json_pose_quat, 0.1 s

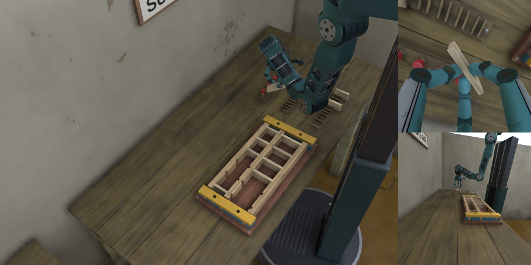R 291 -245 119, -2 2 -100, 37 93 1, 10, tips 0 -13 151, 13 8 152, -11 6 150. Base. Camera 42 968 1260, 30 -57 -77, -92 -39 -7
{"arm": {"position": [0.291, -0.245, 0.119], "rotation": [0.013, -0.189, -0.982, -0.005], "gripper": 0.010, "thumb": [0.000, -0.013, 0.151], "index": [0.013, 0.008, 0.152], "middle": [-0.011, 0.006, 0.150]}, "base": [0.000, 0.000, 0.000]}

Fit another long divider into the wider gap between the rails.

{"arm": {"position": [0.322, -0.212, 0.118], "rotation": [0.013, -0.111, -0.994, -0.004], "gripper": 0.000, "thumb": [0.000, -0.009, 0.149], "index": [0.002, 0.001, 0.146], "middle": [-0.004, 0.002, 0.146]}}
